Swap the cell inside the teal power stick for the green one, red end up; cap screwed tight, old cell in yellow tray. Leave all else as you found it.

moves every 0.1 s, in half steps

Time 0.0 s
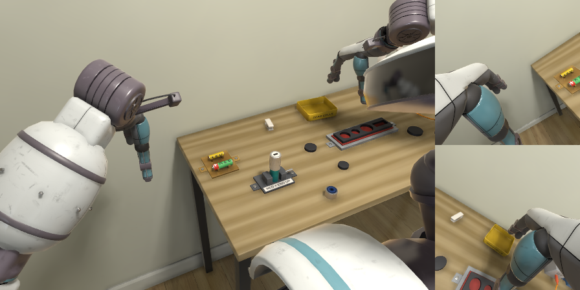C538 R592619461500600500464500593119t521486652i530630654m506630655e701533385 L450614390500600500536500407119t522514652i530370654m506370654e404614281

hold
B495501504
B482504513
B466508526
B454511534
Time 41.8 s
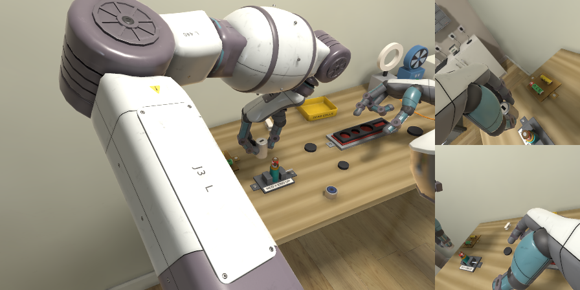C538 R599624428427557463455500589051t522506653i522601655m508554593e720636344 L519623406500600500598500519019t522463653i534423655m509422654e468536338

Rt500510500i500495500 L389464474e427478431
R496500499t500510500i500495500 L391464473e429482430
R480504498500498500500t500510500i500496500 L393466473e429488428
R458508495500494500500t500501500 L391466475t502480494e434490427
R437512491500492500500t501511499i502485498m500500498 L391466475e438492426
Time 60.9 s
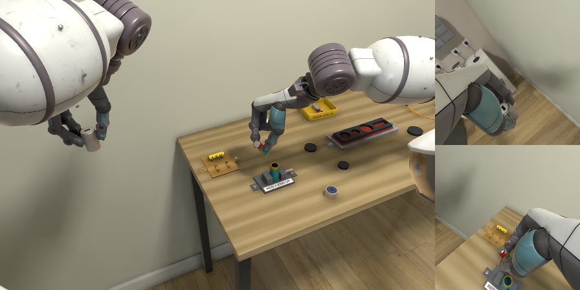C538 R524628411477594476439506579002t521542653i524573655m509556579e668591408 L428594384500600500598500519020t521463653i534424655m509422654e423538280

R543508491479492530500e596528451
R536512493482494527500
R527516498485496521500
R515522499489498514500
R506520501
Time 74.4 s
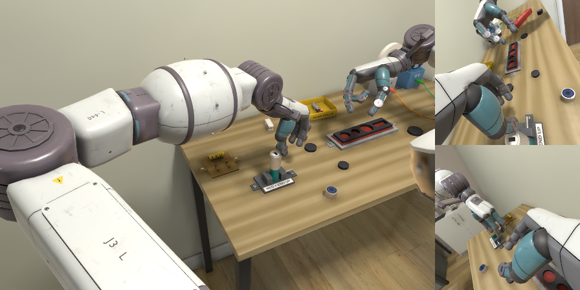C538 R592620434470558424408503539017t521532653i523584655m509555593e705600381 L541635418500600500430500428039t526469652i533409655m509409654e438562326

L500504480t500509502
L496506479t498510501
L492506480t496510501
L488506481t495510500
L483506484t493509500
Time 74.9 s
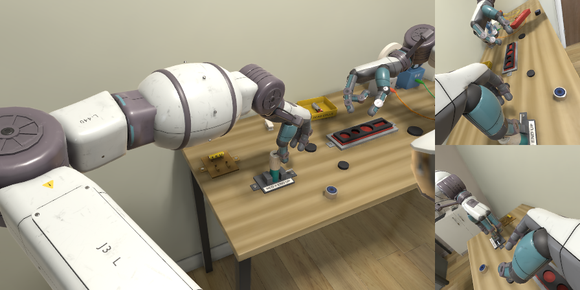C538 R592620434470558424408503539017t521532653i523584655m509555593e705600381 L541635413500600500431500428046t527476654i533409655m509409654e436562323

L480506490t492508500
L478504495t492505500
L478504497t491502499e490502488
L479504502t490498499e492502490
L482504506t492494499e493502492
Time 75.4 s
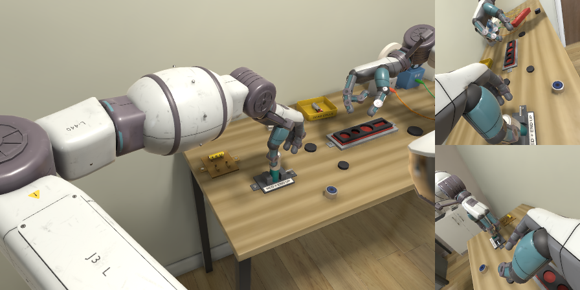C538 R592620434470558424408503539017t521532653i523584655m509555593e705601381 L536635412500600500431500428055t520485653i533409655m509409654e433562320

L483502511t494492499
L487504512t496490499
L490502516t499488499
L494502517t501488499
L498502518t503488500
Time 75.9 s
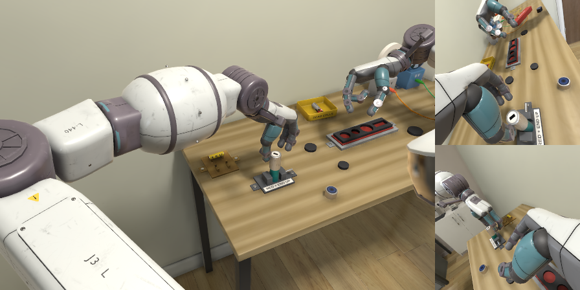C538 R592620434470558424408503539017t521532653i523584655m509555593e705601381 L533636415500600500431500428049t515479653i533409655m509409654e433563320

L503502517t505489500
L507502516t506490500
L511502515t507491500
L514502511t508494500
L516502510t508497500
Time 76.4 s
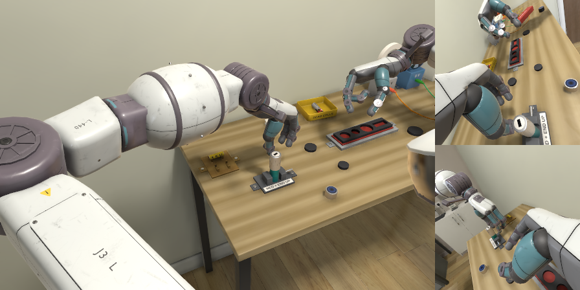C538 R592620434470558424408503539017t521532653i523584655m509555593e705601381 L534636420500600500430500428040t518469653i533409655m509409654e435565323

L520502504t508500500
L522504501t508501500
L522504494t507504500e510488508
L521504490t507506501
L517504485t505509501
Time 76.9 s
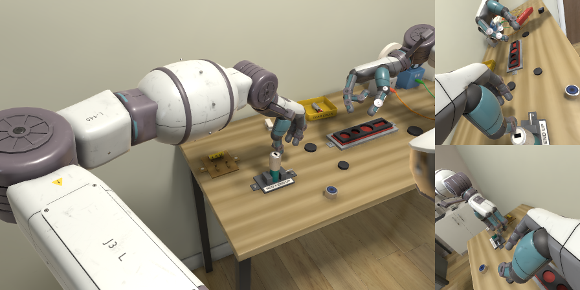C538 R592620434470558424408503539017t521532653i523584655m509555593e705600381 L539635420500600500430500428037t524467652i533409655m509409654e438563326

L514504483t504510501
L508504479t502512501
L505506478t500513501
L499506475t499514502
L493508474t498515502
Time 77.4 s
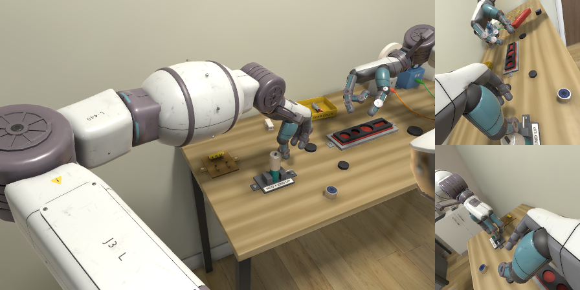C538 R592620434470558424408503539017t521532653i523584655m509555593e705600381 L542635416500600500430500428041t527471653i533409655m509409654e438562325

L486506479t497515502
L483506482t494514501
L480506488t493512500
L477506491t492508500e487496483
L477506495t491507500e489498485
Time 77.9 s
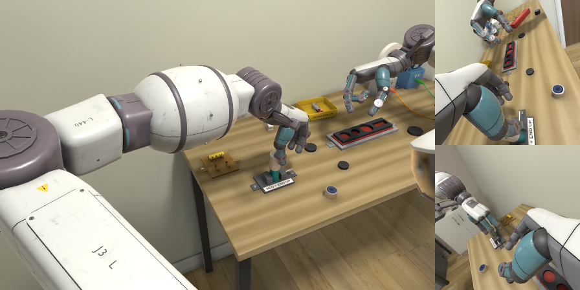C538 R592620434470558424408503539017t521532653i523584655m509555593e705600381 L539636412501600500431501428045t528475653i533409655m509409654e435562322

L474504497t489508500e490502488
L473506502t487510500e488512489
L472506508t486511499
L471506512t483513499
L468506514t480514499
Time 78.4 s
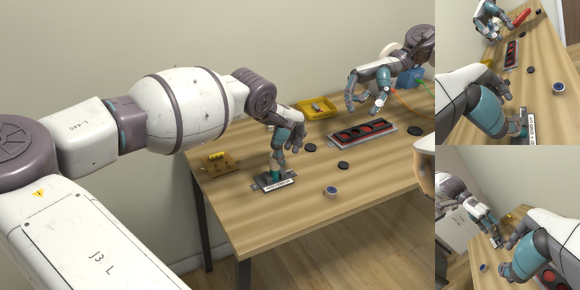C538 R593620434469558424408502539017t521532653i523584655m509555593e705601381 L537636412501600500431501427041t534471652i533409655m509409654e434562320

L458506505t478516500
L446506495t476517500
L452510486t469518499
L467514483t465524499e482506478
L474514488t466531500e492500488
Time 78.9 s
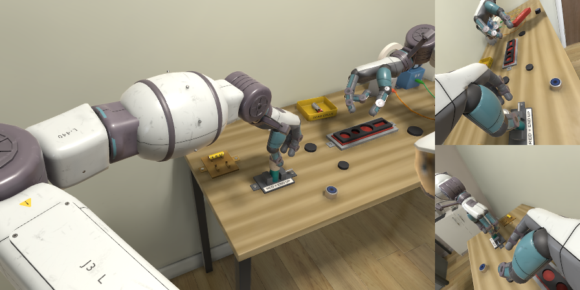C538 R593620434469558424408502539017t521532653i523584655m509555593e705601381 L533637409500600500432500427042t522472653i533409655m509409654e431563317

Lt465533498e493506492
Lt499503500
Lt515488502
Lt518484503
Lt512489501
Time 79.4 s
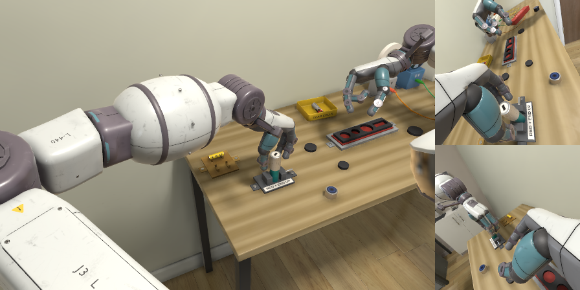C538 R592620434470558424408503539017t521532653i523584655m509555593e705600381 L531638409500600500431500428048t518478653i533409655m509409654e429564315

hold
L500502500
hold
hold
hold
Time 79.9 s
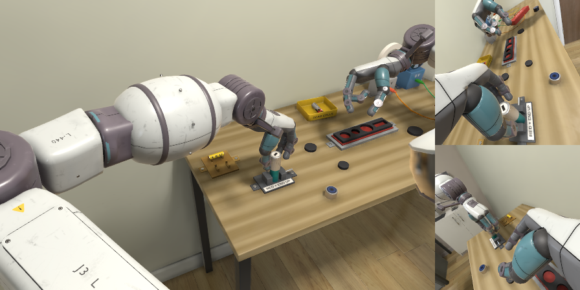C538 R592620434470558424408503539017t521532653i523584655m509555593e705600381 L531638409500600500430500428045t521475653i533409655m509409654e430564315

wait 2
Lt500497500i500503500m500503500
L500500500500502500500t500495500i500505500m500505500
hold
L498500500500504500500t500495500i500505500m500505500
L500500500500504500500t500495500i500505500m500505500
L500500500500504500500t500495500i500505500m500505500
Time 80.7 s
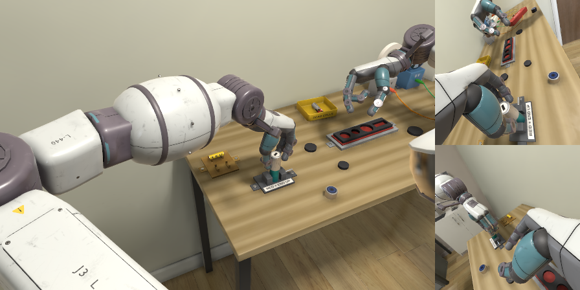C538 R592620434470558424408503539017t521532653i523584655m509555593e705600381 L531638409500600500429500430032t521469654i533417655m509416654e429565315

L500498500500506500500t500495500i500505500m500505500
L500498500500510500500t500495500i500505500m500505500
L500500500500514500500t500495500i500505500m500505500
L500502500500518500500t500500499i500505500m501500500
L500502500500526500500t501488496i499505498m500504498e500524508
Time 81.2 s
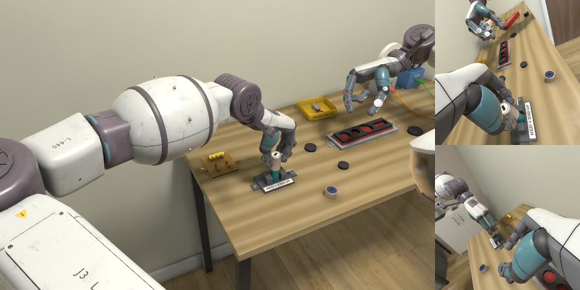C538 R592620434470558424408503539017t521532653i523584655m509555593e705600381 L531638409500600500422500437022t522465654i534422655m509422655e429568316

L500500500500532500500t502476492i498510496m500510495
L500500500500540500500t502467488i498515494m499514494
L500500500500544500500
L502498500498548500500e515536528
L502498498498546500500t497470489i497517494
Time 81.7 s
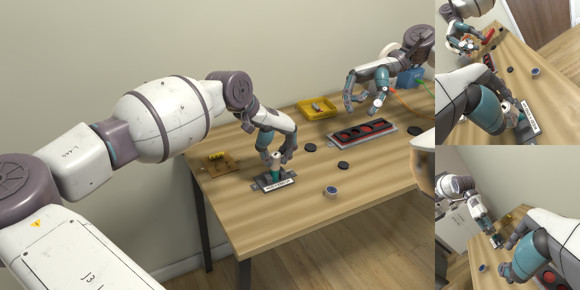C538 R592620434470558424408503539017t521532653i523584655m509555593e705600381 L530638410500600501406500466018t528461653i534422655m508424653e430577320

L502498498500538500500
L503498497500526500500
L503498497500520502500t490470489m501509496
L503498495498518502500
L500498498500496500500t488471489
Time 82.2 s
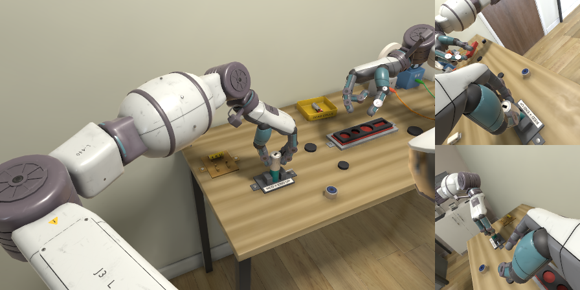C538 R592620434470558424408503539017t521532653i523584655m509555593e705600381 L530638410500600501401500487017t532461653i533421655m508426653e433582324

hold
Lt486470488
hold
Lt485471488
L500500500500500500500
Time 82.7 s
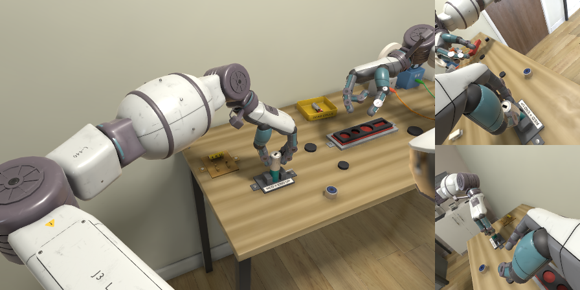C538 R592620434470558424408503539017t521532653i523584655m509555593e705600381 L530638410500600501402501482017t531461653i534421655m508426654e432581323

hold
Lt484471488
hold
Lt493481494i499512497m500506497
Lt497495499i500503499m500501499
Lt500501500i500499500m500499500
hold
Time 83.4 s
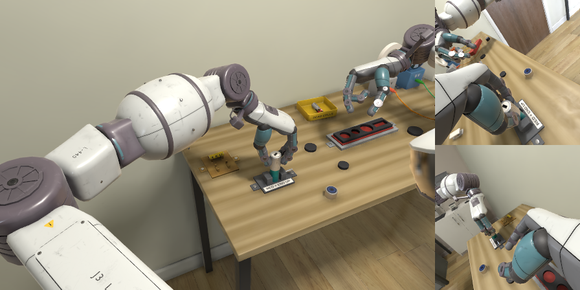C538 R592620434470558424408503539017t521532653i523584655m509555593e705600381 L530638410500600501402501481019t532462653i534419655m508425654e432581323

Lt498501500i499500500m500499500
Lt498501500i499500500m500498500
Lt498503500i500497500m500495500
Lt494508500i500493499m501488500
Lt491512500i500489499m501483501
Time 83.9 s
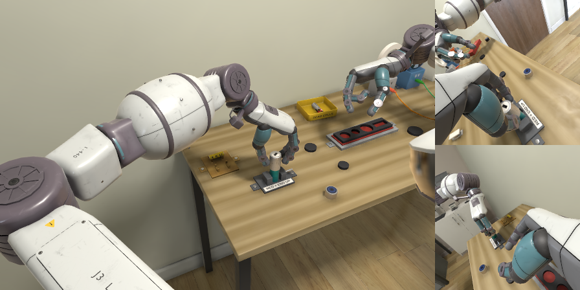C538 R592620434470558424408503539017t521532653i523584655m509555593e705600381 L530638410500600501402501482033t528468653i533413655m508416654e432582323

Lt493512500i500489500m501486501
Lt496509500i500492500m500491500
Lt498505500i500497500m500496500
hold
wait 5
L500496500
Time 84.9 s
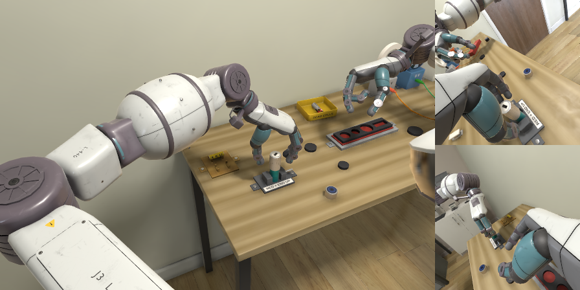C538 R592620434470558424408503539017t521532653i523584655m509555593e705600381 L530638410500600501402501482054t522479653i533404654m509404654e432582323

L500484498500502500500
L498468498
L493452492
L486442489e491470484
L474434480e485466474
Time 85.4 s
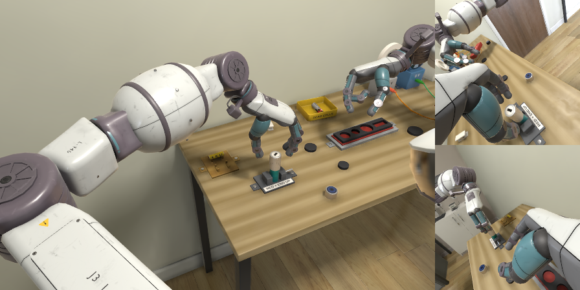C538 R592620434470558424408503539017t521532653i523584655m509555593e705600381 L529629409501600501401501483054t522479653i533404654m509404654e431578322

L461430471e479468465
L453432463e473474455
L449436463e472474451
L456448466e476480458
Re500500500 L467460474e484484470
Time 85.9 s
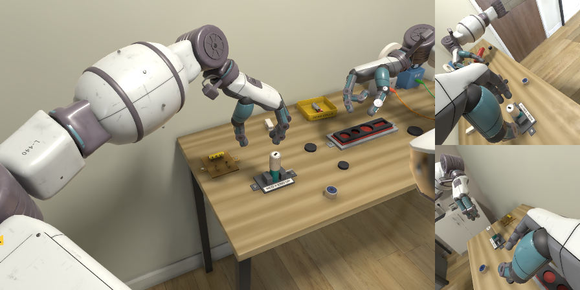C538 R592620434470558424408503539017t521532653i523584655m509555593e705601381 L518613400501600502401501483054t522479653i533404654m509404654e425571311

L482480488
hold
hold
hold
hold
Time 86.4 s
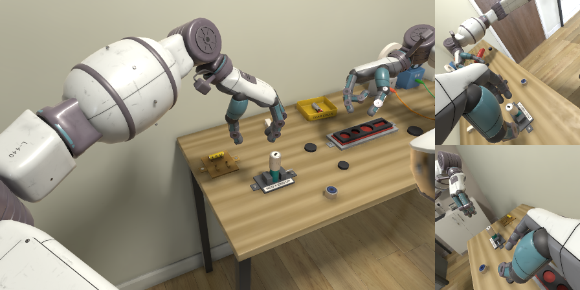C538 R592620434470558424408503539017t521532653i523584655m509555593e705600381 L516610399501600501401501483054t522479653i533404654m509404654e424570309

hold
hold
hold
L498500500
hold
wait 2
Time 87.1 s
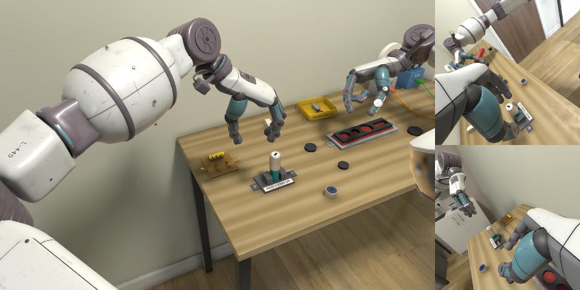C538 R592620434470558424408503539017t521532653i523584655m509555593e705600381 L515610399501600501401501483054t522479653i533404654m509404654e424570309

hold
hold
hold
hold
hold
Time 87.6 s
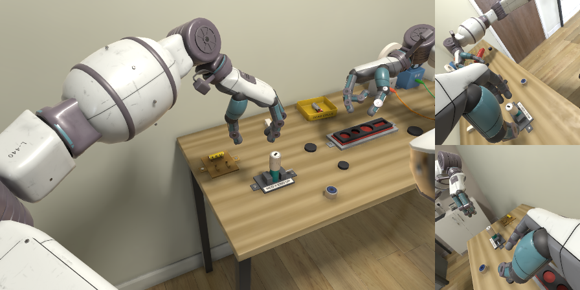C538 R592620434470558424408503539017t521532653i523584655m509555593e705600381 L515610399501600501401501483054t522479653i533404654m509404654e424570309

hold
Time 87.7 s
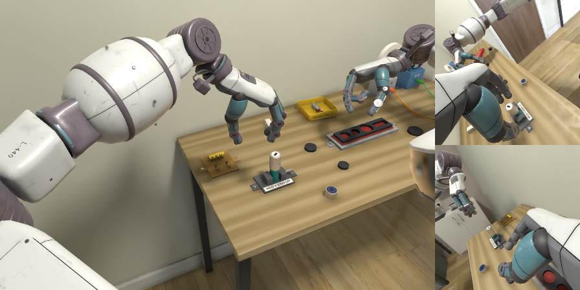C538 R592620434470558424408503539017t521532653i523584655m509555593e705600381 L515610399501600501401501483054t522479653i533404654m509404654e424570309

hold
hold
hold
hold
hold
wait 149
done
